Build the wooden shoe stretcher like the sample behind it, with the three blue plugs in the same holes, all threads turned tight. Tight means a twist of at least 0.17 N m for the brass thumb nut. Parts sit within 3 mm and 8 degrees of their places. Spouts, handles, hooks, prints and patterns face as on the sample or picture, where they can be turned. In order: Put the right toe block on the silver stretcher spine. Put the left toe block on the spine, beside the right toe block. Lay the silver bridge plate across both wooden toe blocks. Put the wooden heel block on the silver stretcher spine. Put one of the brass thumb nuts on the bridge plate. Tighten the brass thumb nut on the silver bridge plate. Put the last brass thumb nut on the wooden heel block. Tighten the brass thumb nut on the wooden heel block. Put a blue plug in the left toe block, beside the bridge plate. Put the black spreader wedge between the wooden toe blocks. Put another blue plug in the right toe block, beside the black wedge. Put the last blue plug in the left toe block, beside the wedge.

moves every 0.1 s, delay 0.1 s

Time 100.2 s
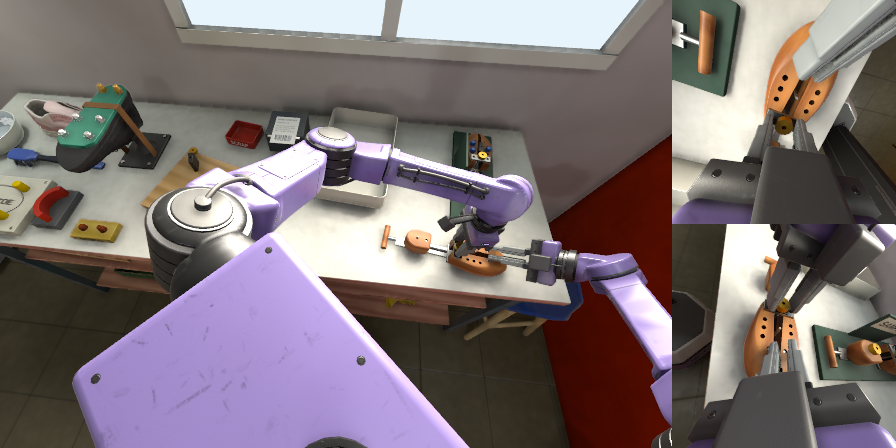C561 R597662320429555544510446584013e602594229 L578662324500600500506500400031e497599342 E548561

L501500501500424500500e501495502
L501501502500423500500
L501501502500423500500e501496501
L501501502500423500500
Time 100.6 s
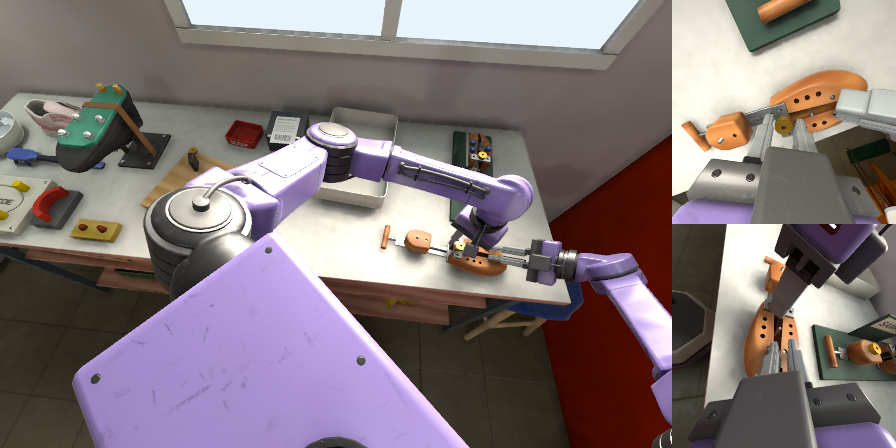C561 R597662320429555544510446583013e602594229 L578662324500600500578500437031e497598343 E548561

L501501501499427500500e501496501
L501501501499447500500
hold
L501501501500488500500
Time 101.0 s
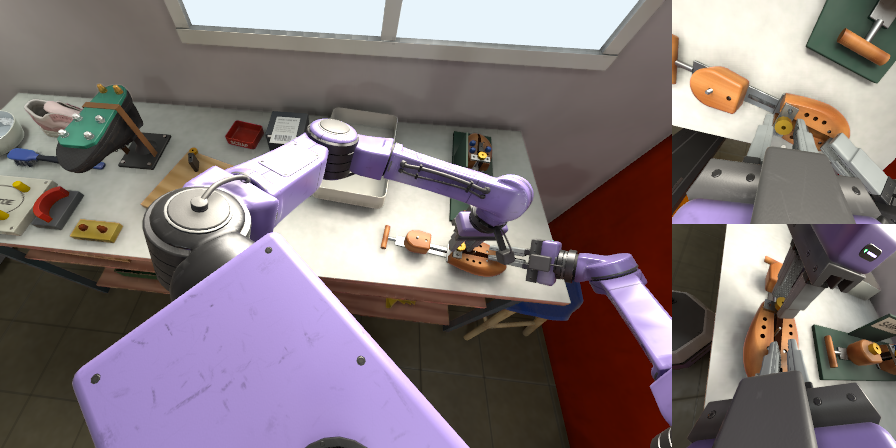C561 R597662320429555544510446584013e602594229 L578662324500600500600500505031e497596343 E548561

L501501501500496500500
hold
hold
hold
L501501502500523500469e500503499
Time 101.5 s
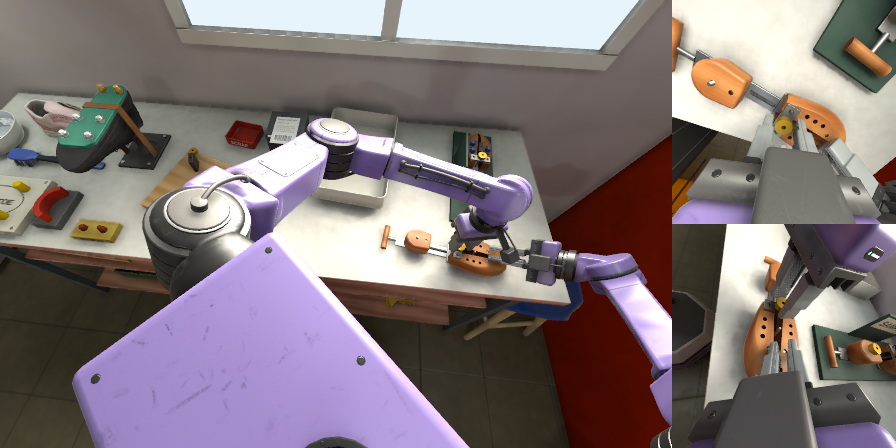C561 R597662320429555544510446584013e602594229 L578662324500600500599500511031e497596343 E548561

L501501502500546500500
L501501501500564500500e499506498
L501501501500571500500
L501501501500574500500e499508497
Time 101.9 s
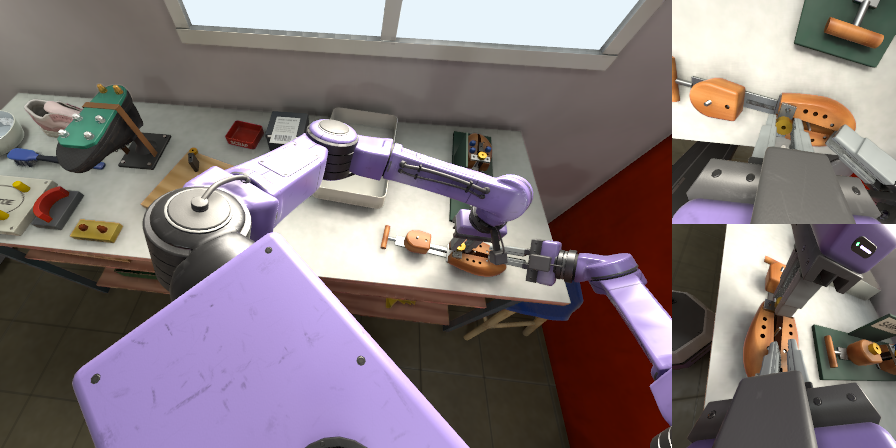C561 R597662320429555544510446583013e602594230 L578662324500600500597500475023e497597343 E548561

L501501501500575500500
L501501501500575500500e499508497
L501501502500575500500
L501501502500575500500e499508497
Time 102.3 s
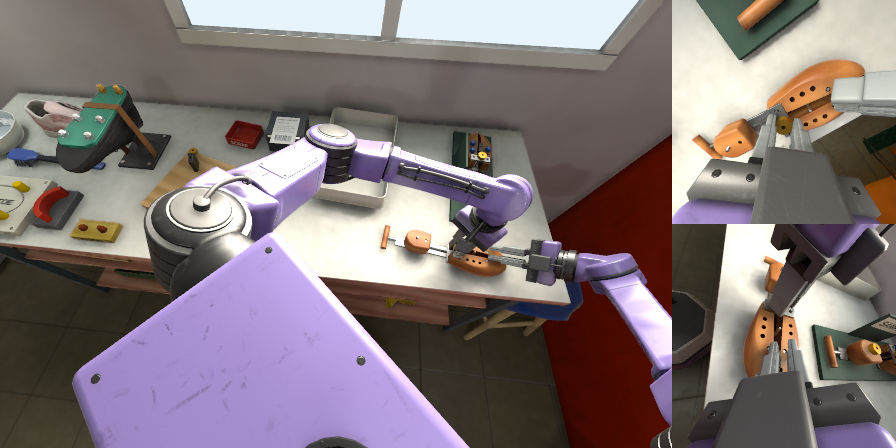C561 R597662320429555544510446584013e602594229 L578662324500600500549500413023e497598342 E548561

L501501502500575500500
L501501502500575500500e499507497
L501501502500575500500
L501501502500575500500e499507497
